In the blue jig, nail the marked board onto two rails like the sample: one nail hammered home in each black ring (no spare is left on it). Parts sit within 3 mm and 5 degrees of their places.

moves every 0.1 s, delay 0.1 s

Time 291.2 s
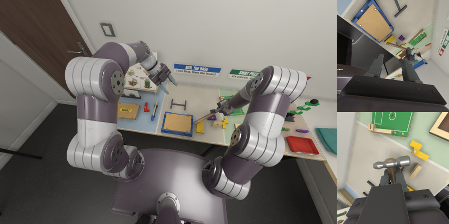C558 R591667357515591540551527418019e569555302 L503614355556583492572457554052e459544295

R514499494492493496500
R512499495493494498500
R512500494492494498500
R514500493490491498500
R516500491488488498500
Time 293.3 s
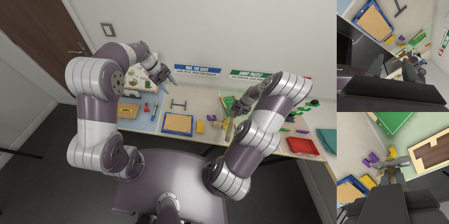C558 R609669348500600501588501453019e584563308 L503613356556583492572457554052e460544297

B542485539
B551483547
B558481552
B560481554
B558481554
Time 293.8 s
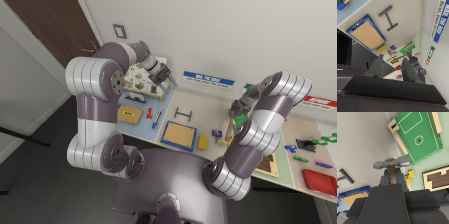C558 R609670347499600500589501454019e582563306 L502614355555583492572457554052e459544295

B554482550
B547484544
B538487535
B525491524
B511496511
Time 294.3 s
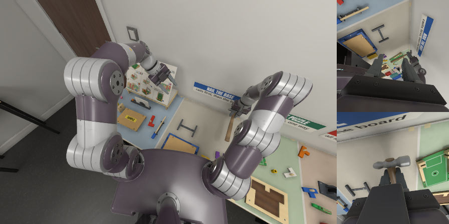C558 R608670346499600500589500453019e582563304 L502614354555583492572457554052e458544293

hold
hold
hold
hold
hold
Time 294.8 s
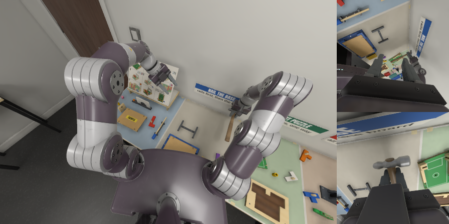C558 R609669347500600500588501453019e583563306 L502614355555583492572457554052e459544296

hold
hold
hold
hold
hold
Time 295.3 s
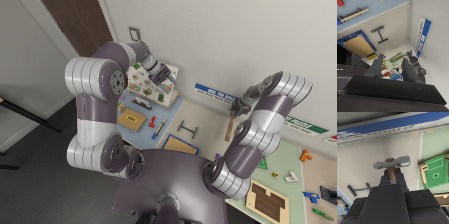C558 R609669347499600500589501453019e583563306 L502614355556583492572457554052e459544295

R499519500
R498540499
R497551499
R498548500
R498543498500500499500
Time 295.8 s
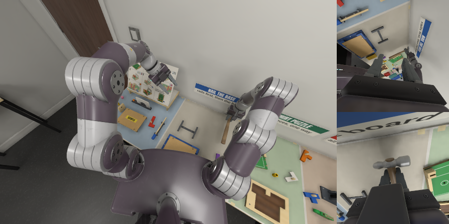C558 R608689347499600500589501453019e587576312 L502614355555583492572457554052e459544295

R498535498
R498527499
R499519499
R499508500
R499502499
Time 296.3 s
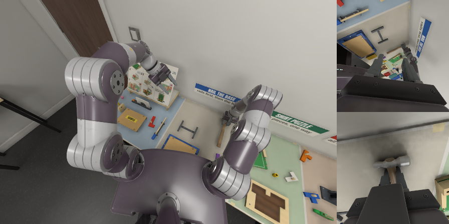C558 R608702347500600500589500454019e589586316 L502614355556583492572457554052e459544295

hold
hold
R499502499500500500510
hold
R499502499500500500515
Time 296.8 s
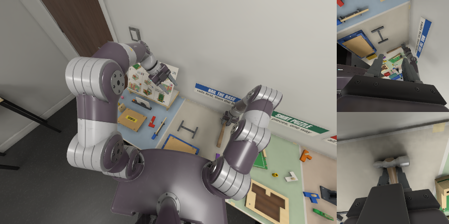C558 R609702347500600500589500454030e589586316 L502614355556583492572457554052e459544295

hold
hold
hold
R498496498
R498485498
R499473499
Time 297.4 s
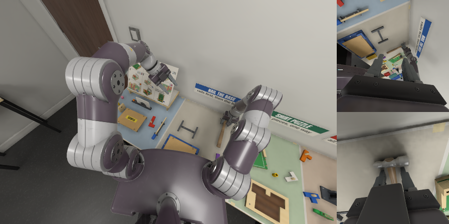C558 R608701347500600500589500454042e588584315 L502614355555583492572457554052e459544295

R499466499
R500462499
R500458499
R500456499
R500455500
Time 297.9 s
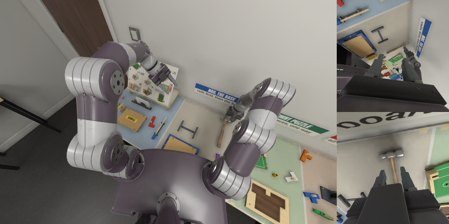C558 R608682347500600500589500454042e584569309 L502614355555583492572457554052e459544295

R499464499
R499481499
hold
hold
hold
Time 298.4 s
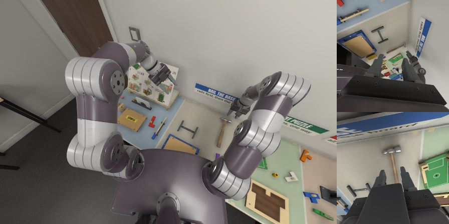C558 R608670347500600500589500454042e583564306 L502614355556583492572457554052e459544295

hold
hold
hold
hold
hold
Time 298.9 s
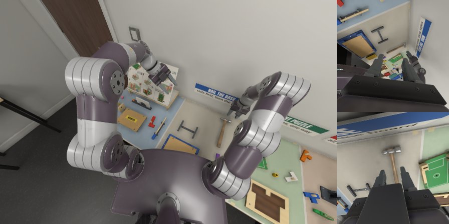C558 R608670347500600500589500454042e583564306 L502614355556583492572457554052e459544295

hold
hold
hold
hold
hold
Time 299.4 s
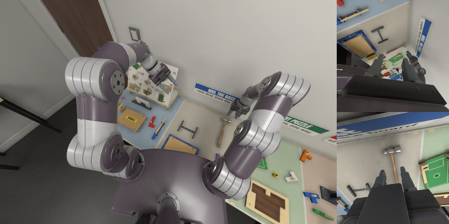C558 R608670347500600500589500454042e583564306 L502614355556583492572457554052e459544295

done
